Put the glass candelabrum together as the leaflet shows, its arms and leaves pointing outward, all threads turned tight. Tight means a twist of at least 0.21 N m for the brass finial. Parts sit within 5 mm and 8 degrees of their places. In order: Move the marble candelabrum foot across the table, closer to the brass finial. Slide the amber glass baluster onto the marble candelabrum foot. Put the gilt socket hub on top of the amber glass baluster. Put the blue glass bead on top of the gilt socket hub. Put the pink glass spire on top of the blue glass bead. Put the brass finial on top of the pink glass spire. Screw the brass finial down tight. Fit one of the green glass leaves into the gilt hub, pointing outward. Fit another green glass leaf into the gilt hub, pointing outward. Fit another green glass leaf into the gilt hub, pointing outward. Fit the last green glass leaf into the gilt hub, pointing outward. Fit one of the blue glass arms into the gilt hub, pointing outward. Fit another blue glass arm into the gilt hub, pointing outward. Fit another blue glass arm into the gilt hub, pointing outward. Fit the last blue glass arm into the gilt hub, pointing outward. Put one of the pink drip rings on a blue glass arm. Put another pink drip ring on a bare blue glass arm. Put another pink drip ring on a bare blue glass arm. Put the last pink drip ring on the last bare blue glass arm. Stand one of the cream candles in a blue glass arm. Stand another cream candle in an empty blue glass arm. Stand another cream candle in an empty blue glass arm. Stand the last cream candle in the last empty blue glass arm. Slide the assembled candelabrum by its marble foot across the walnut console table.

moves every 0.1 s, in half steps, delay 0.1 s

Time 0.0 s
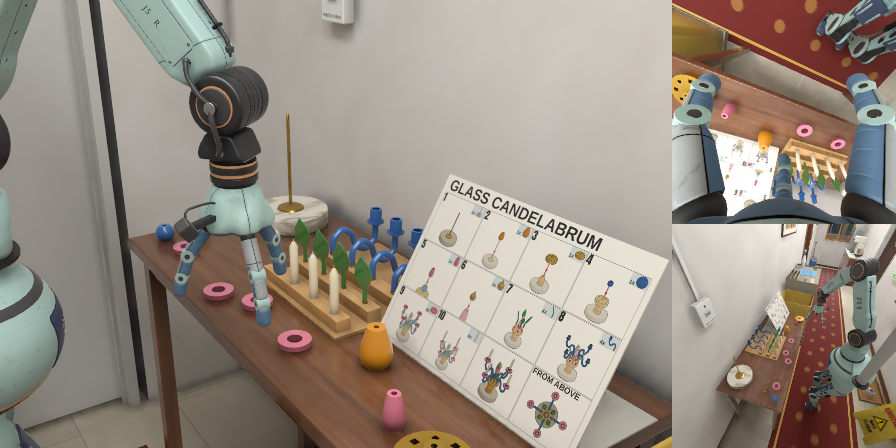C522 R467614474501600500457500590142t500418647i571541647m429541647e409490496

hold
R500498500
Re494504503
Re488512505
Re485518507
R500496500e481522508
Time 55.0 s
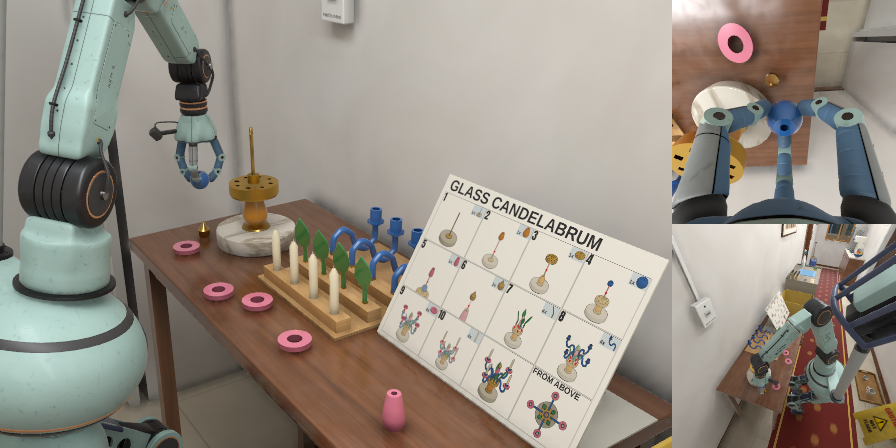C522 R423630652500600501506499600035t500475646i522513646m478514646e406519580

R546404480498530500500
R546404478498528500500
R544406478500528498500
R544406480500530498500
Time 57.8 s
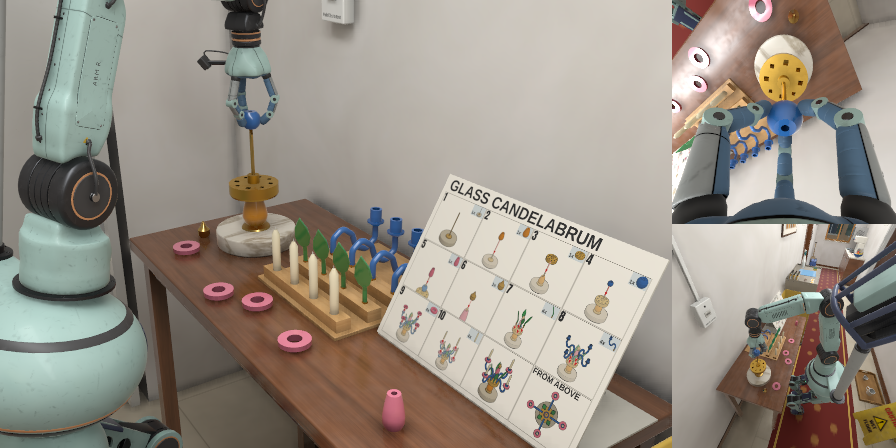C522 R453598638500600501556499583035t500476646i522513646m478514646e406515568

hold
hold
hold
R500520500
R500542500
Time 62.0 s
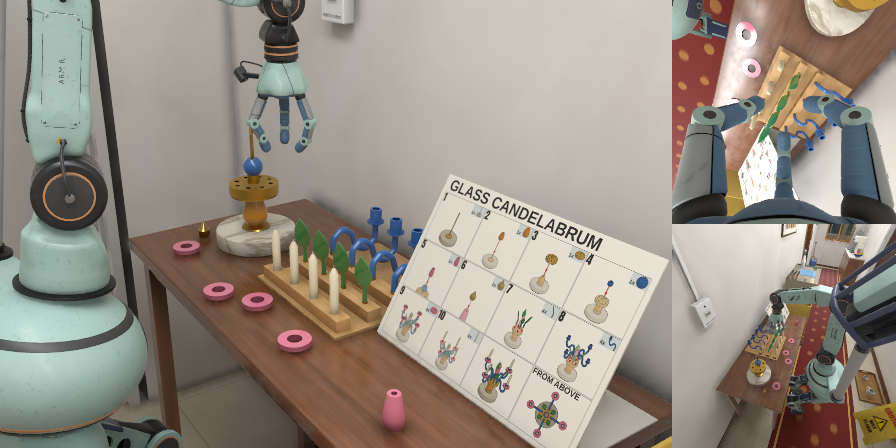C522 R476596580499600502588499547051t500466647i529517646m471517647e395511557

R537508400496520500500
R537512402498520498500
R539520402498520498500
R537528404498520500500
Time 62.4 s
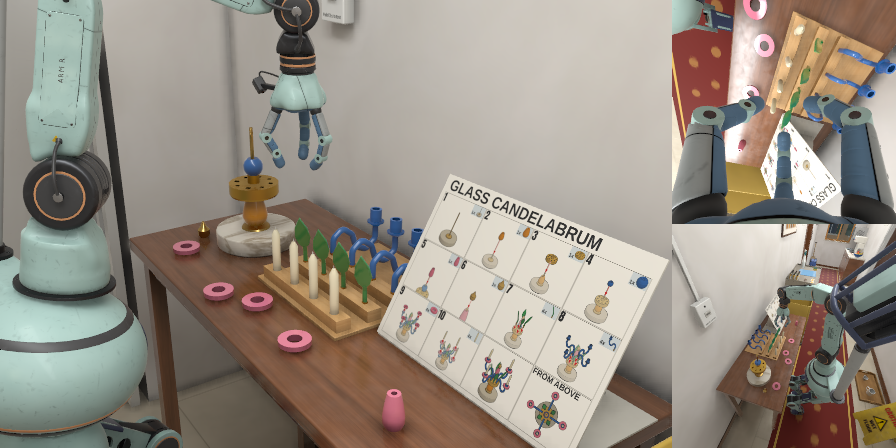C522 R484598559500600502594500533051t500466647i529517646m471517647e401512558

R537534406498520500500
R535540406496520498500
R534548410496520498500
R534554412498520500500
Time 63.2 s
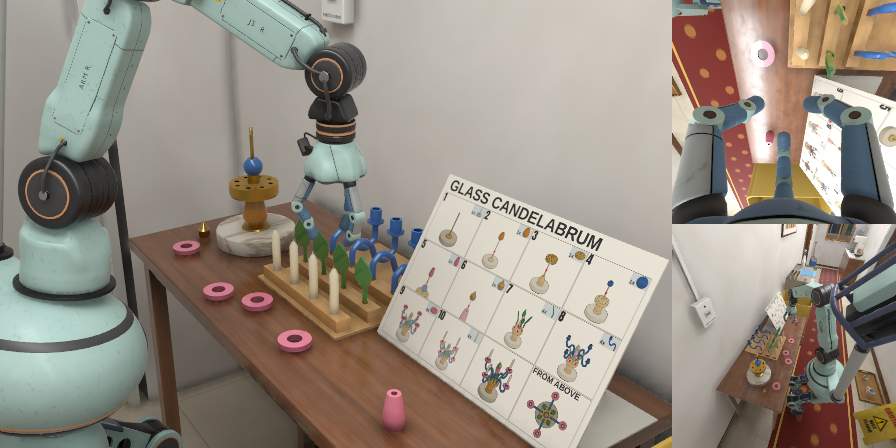C522 R499616523500600501600500505051t500466647i529517646m471517647e423518551

R534558414498520500500
R534556414498520498500
R532556413498520498500
R532556415498520498500
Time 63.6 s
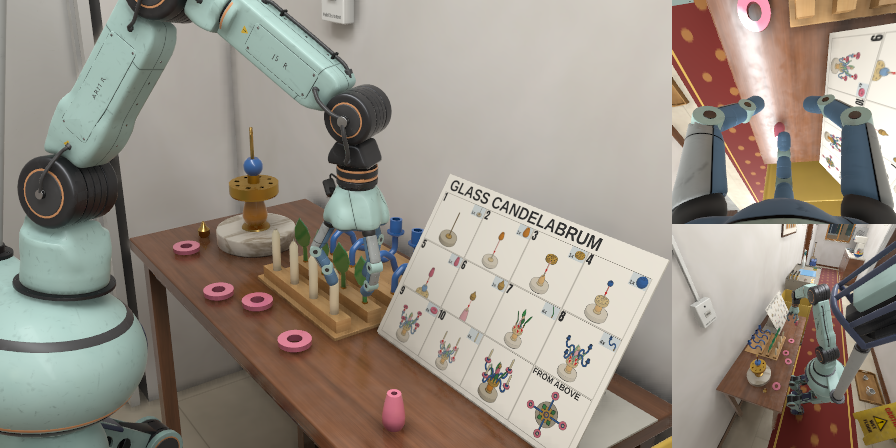C522 R507629502500600501599500489051t500466647i529517646m471517647e439527538

R534556414498520498500
R534556414498518500500
R532554417498518500500
R531552421498518498500
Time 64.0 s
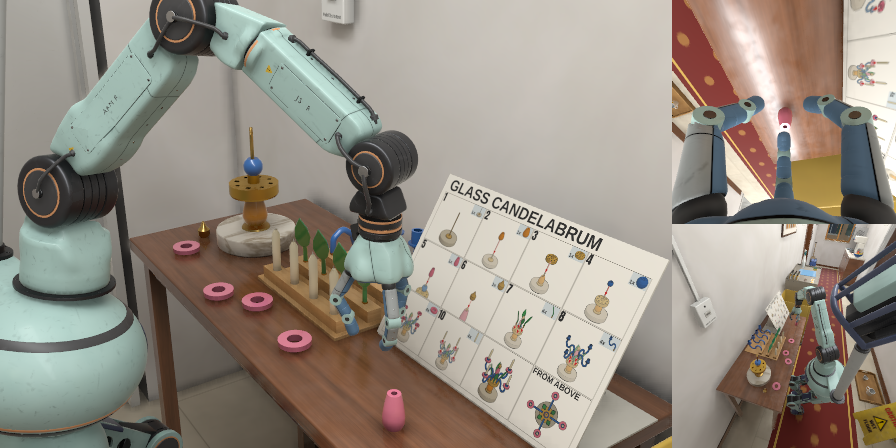C522 R514641483499600501597501475051t500466647i529517646m471517647e451538526

R524542437498514498500
R516528458500510498500
R508516477500506498500
R503508490
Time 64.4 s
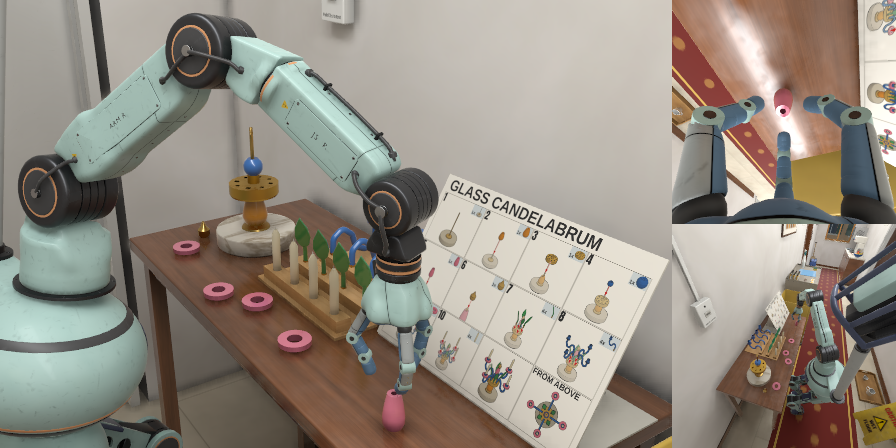C522 R518647473500600501594500467051t500466647i529517646m471517647e455546518

hold
hold
hold
R500522496
R499544492
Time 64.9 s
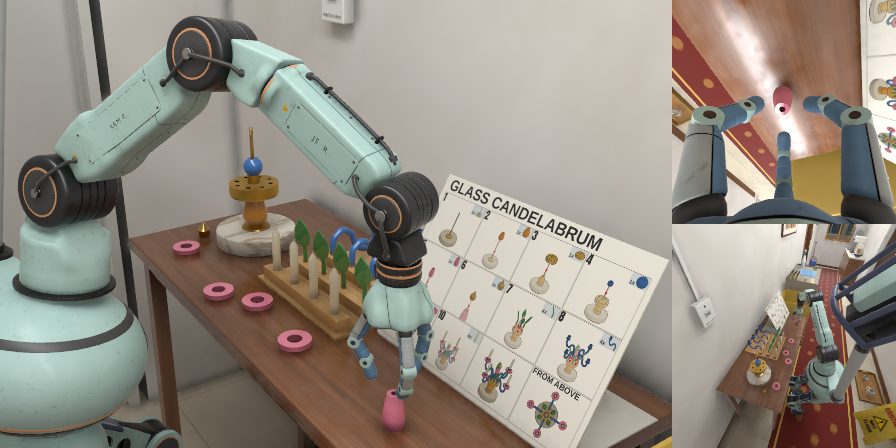C522 R518649473500600500594500467051t500466647i529517646m471517647e456547518

R501558494
R500560498498500500500t500505500i496498500m504498500
R500548498
R500534500t500505500i496498500m504498500
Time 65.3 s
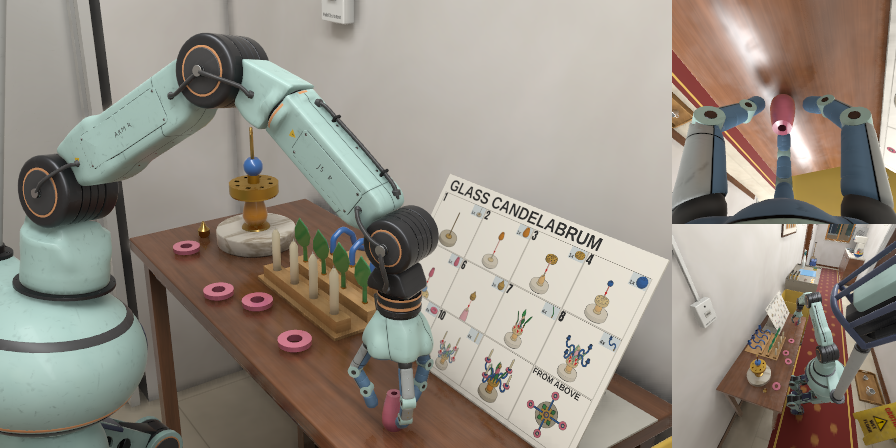C522 R518660472500600500594500467048t500468647i527516646m472516647e459551516

R500518500t500505500i496497500m504497500
Rt500505500i496497500m504497500
Rt500505500i496497500m504497500
R500500500t500505500i496498500m504498500
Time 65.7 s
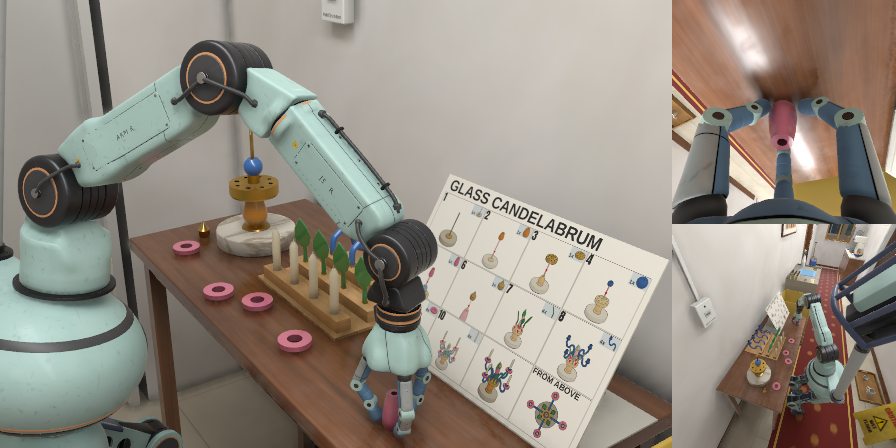C522 R518664471500600500594500467036t500475647i523513646m477513647e460553515

Rt500499500i496498500m504498500
Rt500498500i496498500m504498500
Ri501500500m504498500
R500502500t500504499i496498499m504498499
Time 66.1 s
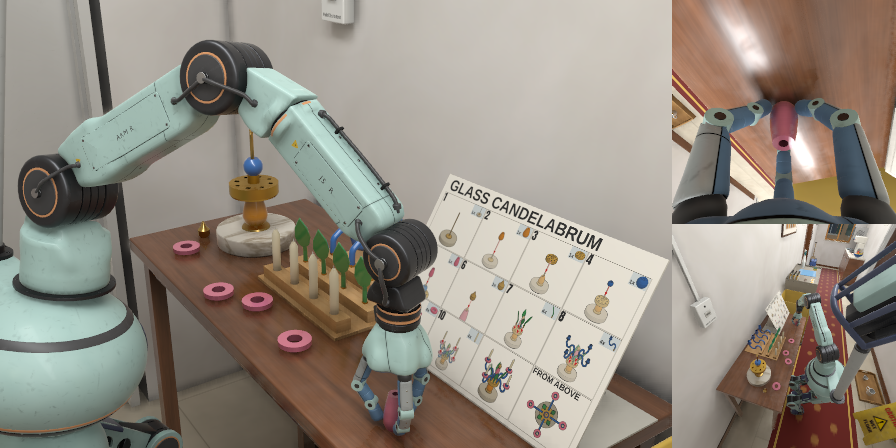C522 R518664471500600500594500467031t500475647i520511647m480511647e460553515

Rt500511497i489494495m511494495
Rt500516494i482490491m517491491
Rt500511495i486492493m513493493
hold
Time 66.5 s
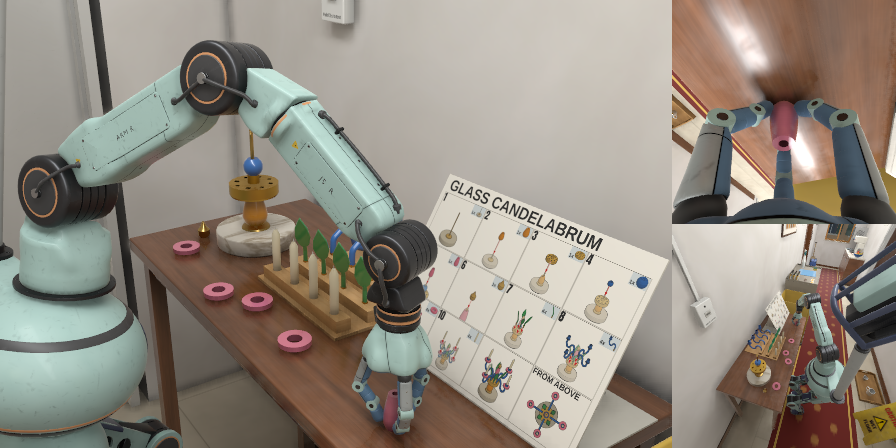C522 R518664471500600500594500467027t500478646i519511646m482510646e460553515

Rt500509496
hold
R500496500
R500476502
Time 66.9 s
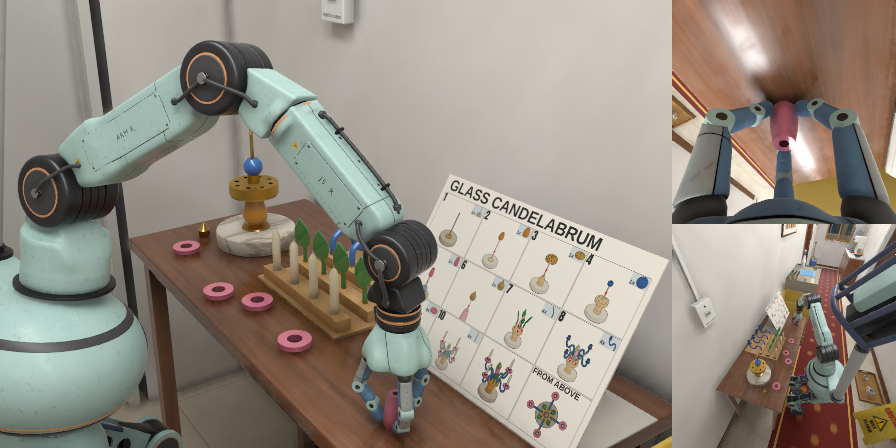C522 R518664471500600500594500467027t500478646i519511646m483510646e460553515

R497454506
R487444531500494500500
R477446560500486500500t500511496i485493493
R472452583500480500500t500512495i483492491m514491492
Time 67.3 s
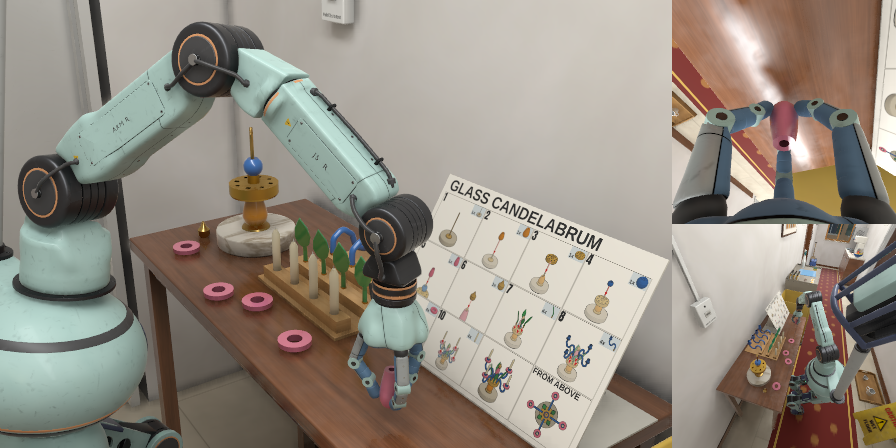C522 R516653478501600499596499472027t500478646i519511646m483510646e455544521

R466460592502480502500t500514494i481490490m516490491
R465464594502480502500m517490490
R465464594500478502500
R465462594500478500500
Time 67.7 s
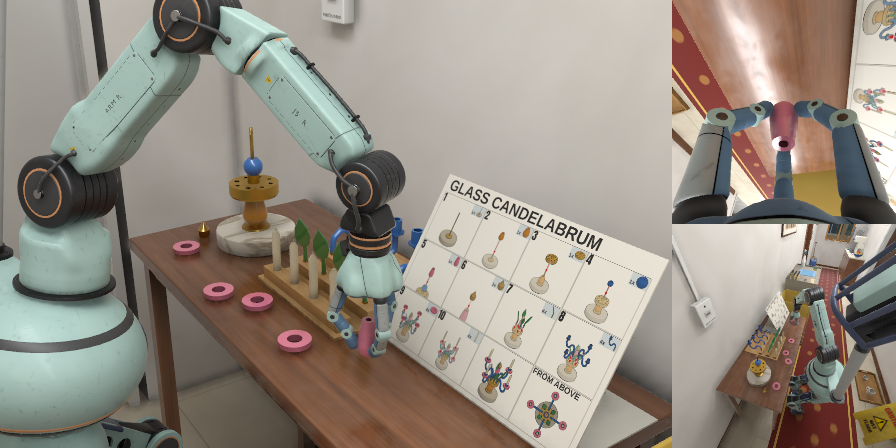C522 R509646496501600500599499485026t500478646i519511646m482510646e449535531

R465462596502478500500
R465462594502478502500
R466464592500480502500
R467464595500480502500
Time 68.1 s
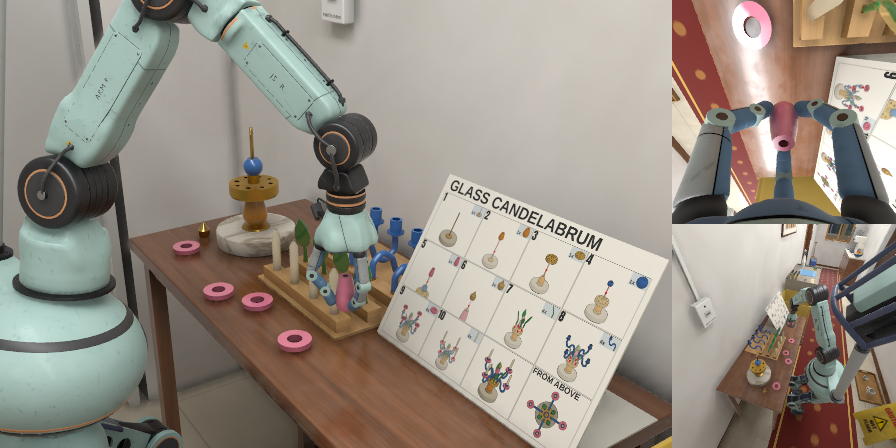C522 R501638516501600499600499501026t500478646i519511646m483510646e438525544

R465464594502480502500
R464462592502478502500
R465462594502478500500
R467464595502478500500
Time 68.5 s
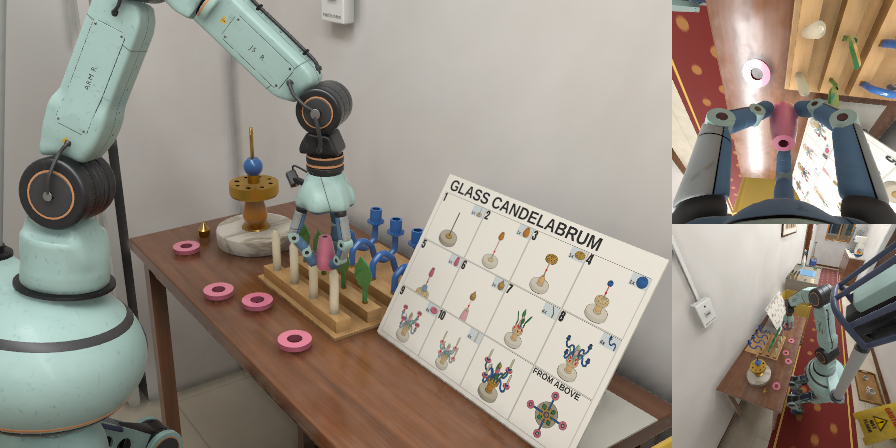C522 R492629539501600499598499519026t500478646i519511646m483510646e421517555

R467464595502478502500
R467464594500480502500
R466462592500480502500
R467462594502478502500
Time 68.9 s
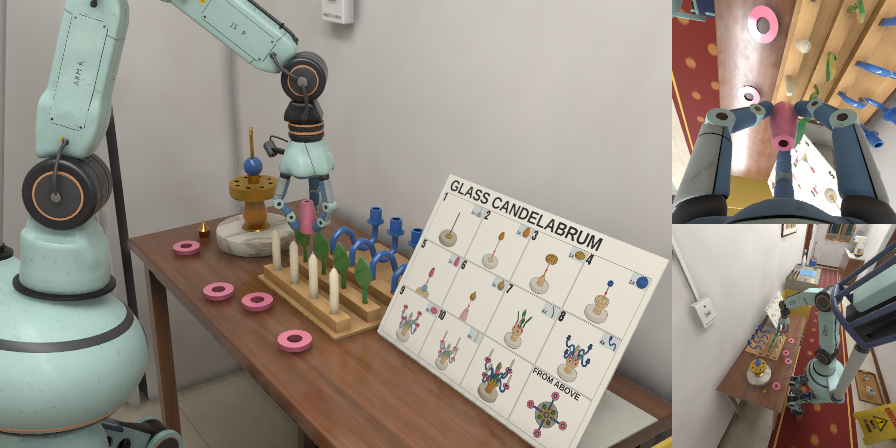C522 R484621560501600499594500534026t500478646i519511646m483510646e409514559

R467464595502478500500
R467464594502480500500
R467464594502480502500
R467462595502478502500
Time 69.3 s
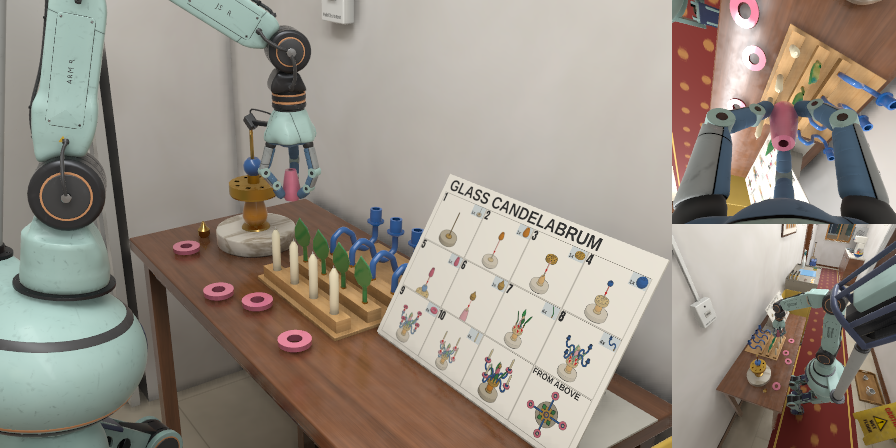C522 R476613580501600499587500549026t500478646i519511646m483510646e401512559

R469464595502478502500
R467464595502478502500
R467464594502480502500
R467462595502480500500
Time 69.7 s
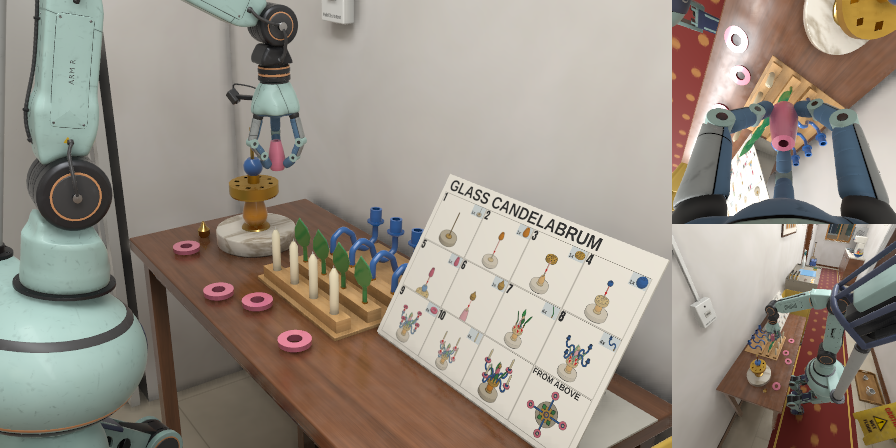C522 R468605600501600499578500562026t500478646i519511646m483510646e399512558

R467462597500478500500
R467464595500478502500
R469464595502478502500t500515494i481491490m517491492
R469464593502480502500
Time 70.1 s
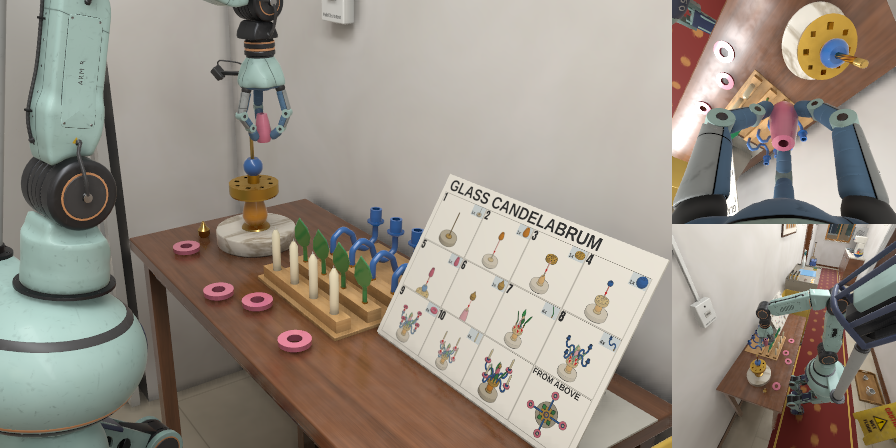C522 R461597621501600499567500574026t500478646i519511646m483510646e402513561

R470468589502480502500
R475474573502484500500
R481480554502488500500i481489490m518490490
R491488531
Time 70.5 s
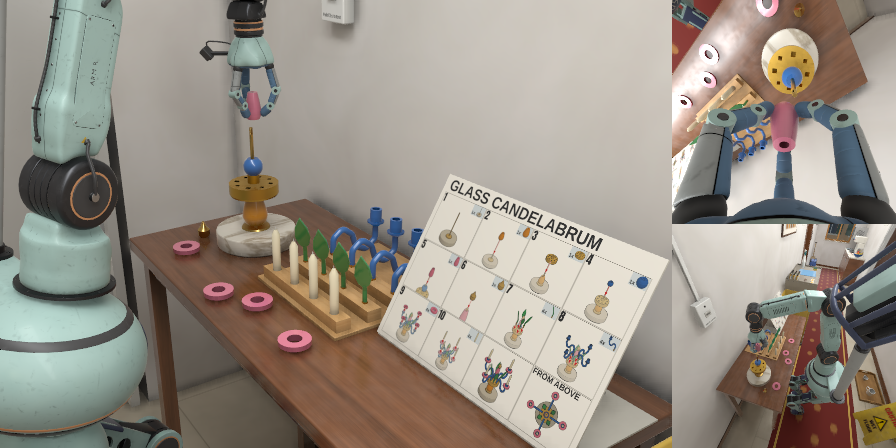C522 R455591637501600499557500582026t500479646i518512646m482511646e405514566

R495494514500498502500
hold
hold
hold
hold
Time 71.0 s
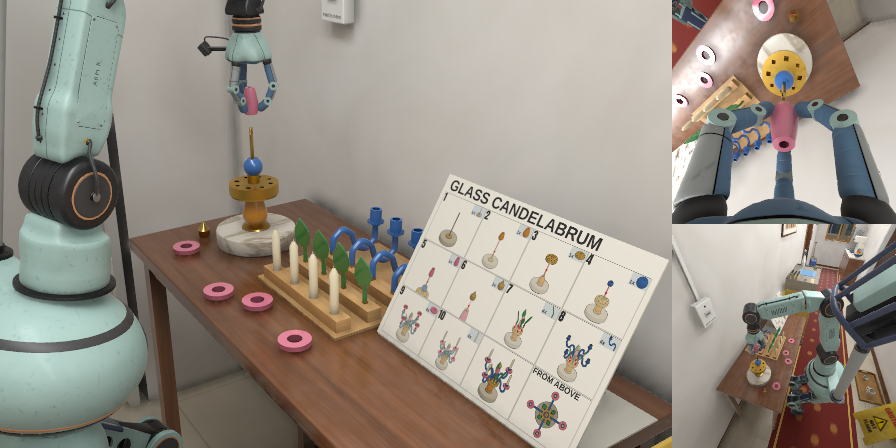C522 R454591638500600500557500582026t500479646i518512646m482511646e406515567

hold
R498514500502500500500
R496528498
R498528498502500500500
R500520498
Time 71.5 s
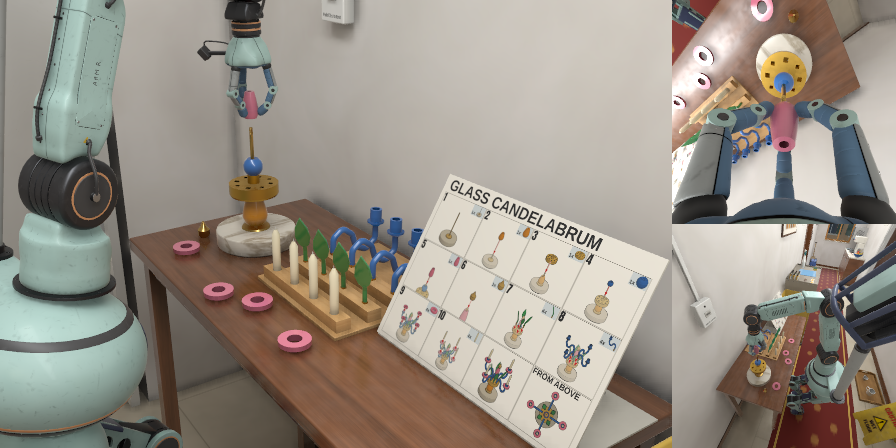C522 R453594638500600500557499582026t500479646i518512646m482511646e406515567

R500514500
R500510500
R500508500
R500508500
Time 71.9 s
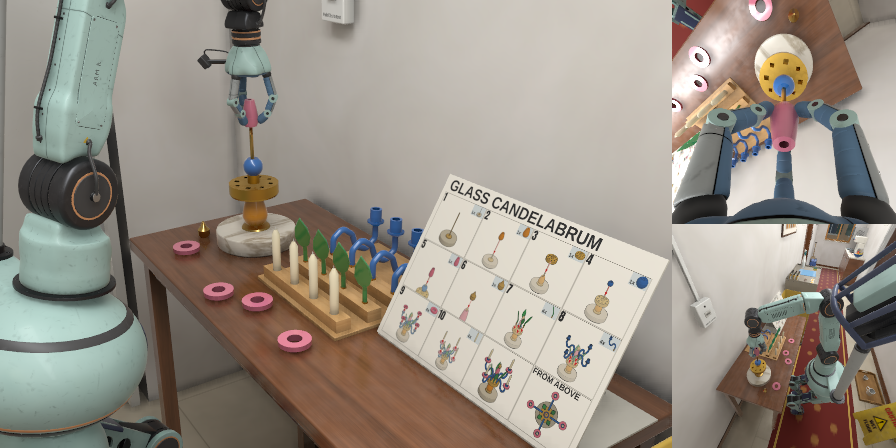C522 R453597638500600501557499582026t500479646i518512646m482511646e406515568

R500506500
R500506500
hold
hold
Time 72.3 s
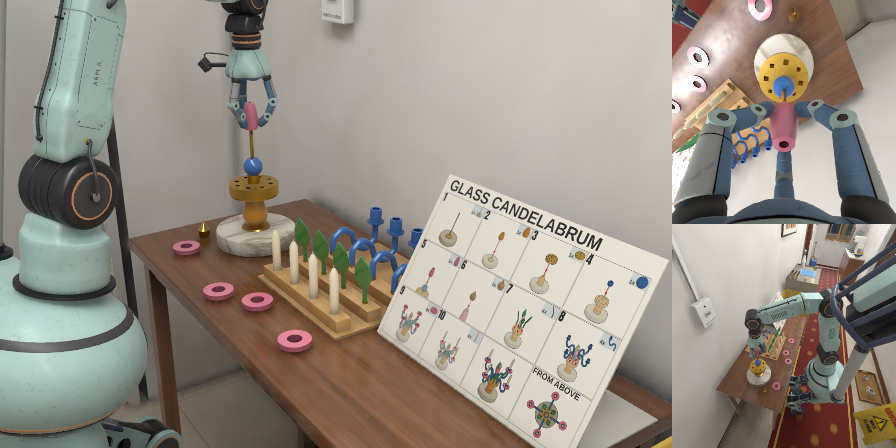C522 R453599638500600501557499582026t500479646i518512646m482511646e406515568

hold
R500518500
R500538500
R498550500m518491490
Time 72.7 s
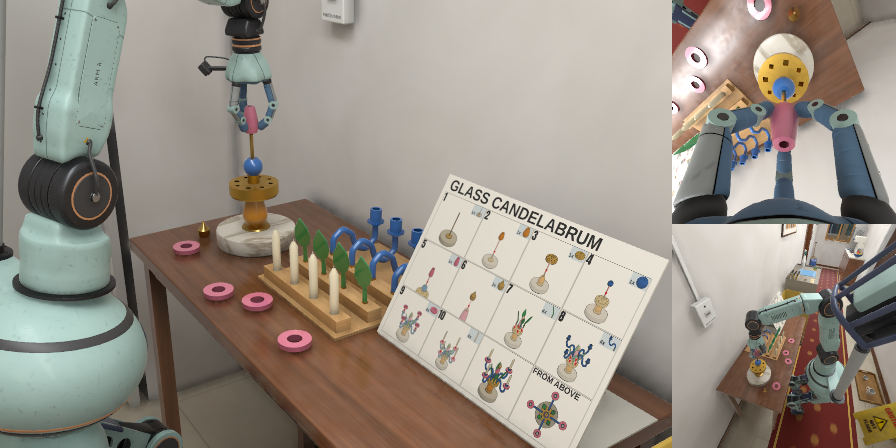C522 R453603638500600501557499582026t500479646i518512646m482511646e407515569

R498552500
R500544500
R500532500
R500522500
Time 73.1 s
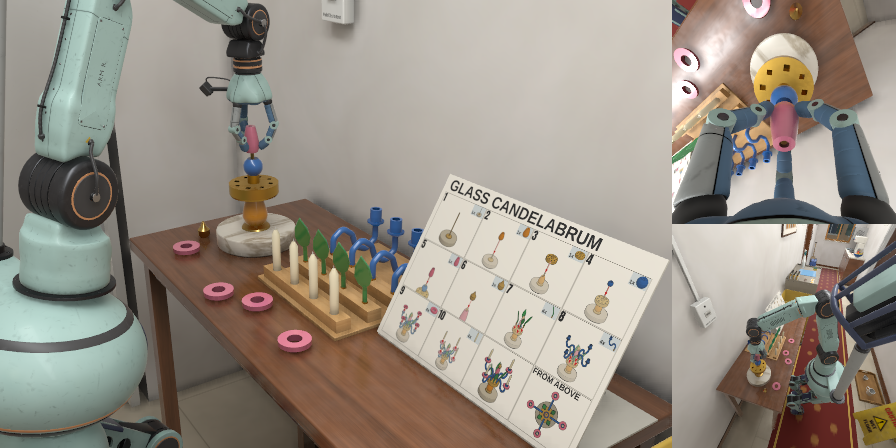C522 R453613638500600501557499582026t500479646i518511646m483511646e408516571

R500518500t500511495i485492493m514493493
R500510500t500504499i495497498m505498498
Rt500499500i501500500m499500500
Rt500497500i503501500m497501500
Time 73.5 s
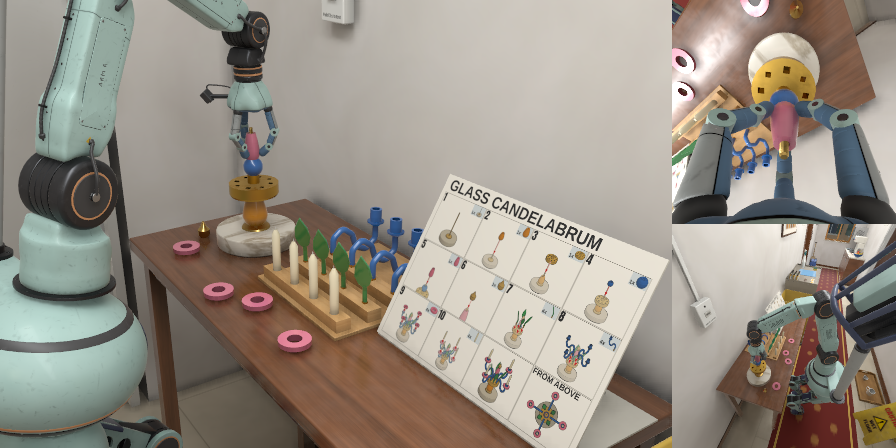C522 R453615638500600501557499582029t500478647i520512647m482512646e409517572

Rt500495500i504502500m496502500
Rt500491500i507504500m492504500
Rt500493500i506503500
Rt500496500i504502500
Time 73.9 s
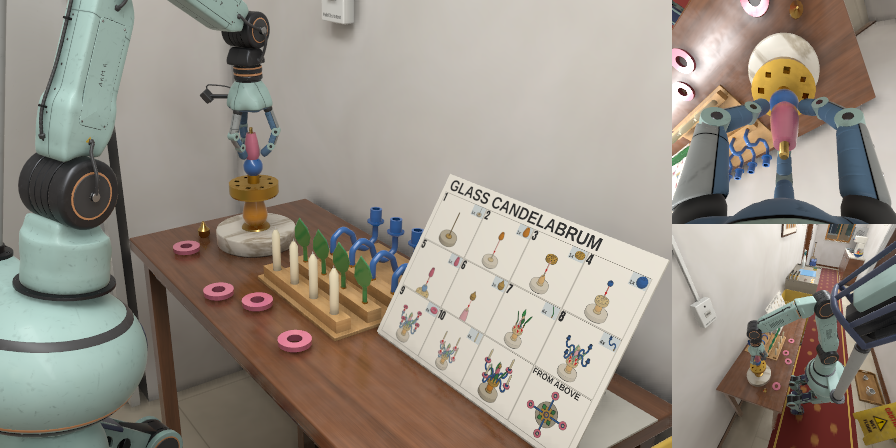C522 R453615638500600501557499582043t500470647i526515647m475515646e409517572

Rm498501500
hold
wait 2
R500476500
R500450500
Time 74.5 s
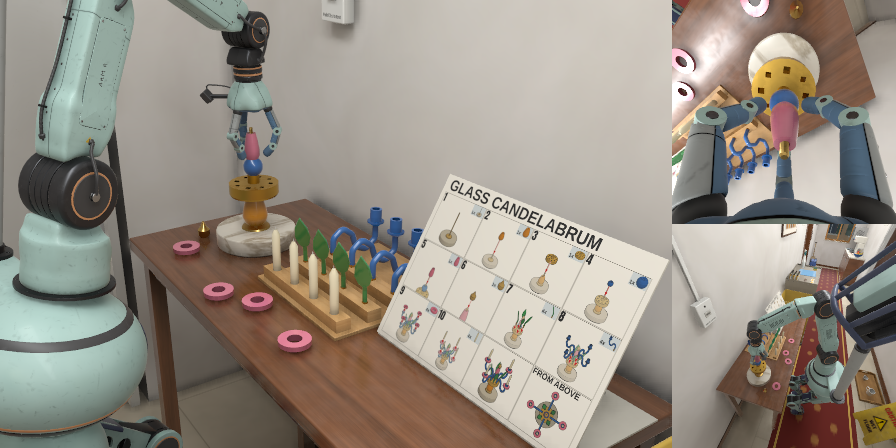C522 R453613638500600501557499582046t500469647i527516647m473516647e408516571

R500432500
R498428502500494500500
R490434503500470500500
R482444506498446500500
